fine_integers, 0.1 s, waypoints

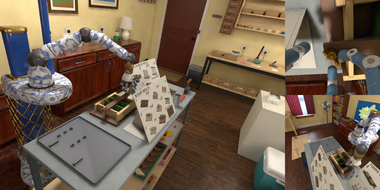R 498 382 949, -1 1 -100, -56 -83 -1, 46, tips 0 -51 147, 18 10 146, -18 10 147. Base. Camera 1133 -594 1549, -40 79 -47, 85 51 13
49834,38231,94936,-29918,9211,165,4555,0,-5065,14668,1788,1004,14620,-1849,1031,14670,0,0,0

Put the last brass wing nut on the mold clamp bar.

50202,38600,95004,-30372,7776,-9,4577,0,-5067,14665,1773,1004,14624,-1937,1042,14626,-29,34,1
